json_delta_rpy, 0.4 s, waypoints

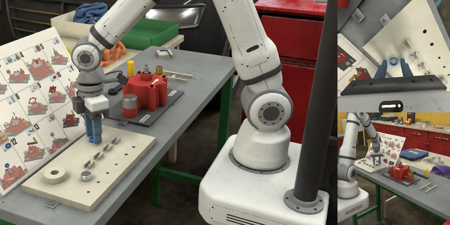R 465 182 17, 0 0 -100, -83 56 0, 38. Camera -94 989 558, 35 -83 -44, -92 -40 1

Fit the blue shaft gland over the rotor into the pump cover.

{"arm": {"position": {"x": 0.1, "y": 0.2, "z": -0.6}, "grip": 0.00}}
